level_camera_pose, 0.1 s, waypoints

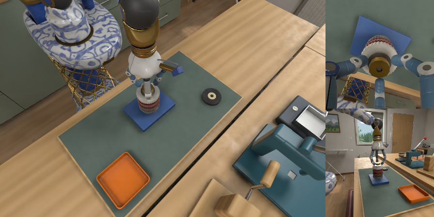R -37 458 328, 1 100 -1, -81 0 -59, 45, tips 0 -30 146, 26 15 147, -27 15 147. Base. Camera 1411, 2 88 48, 100 -2 0
R491615332501600499419500441045t500500500i500500500m500500500 B500500500

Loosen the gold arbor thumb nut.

R491614332500600499400500503045t500501500i499500500m500500499
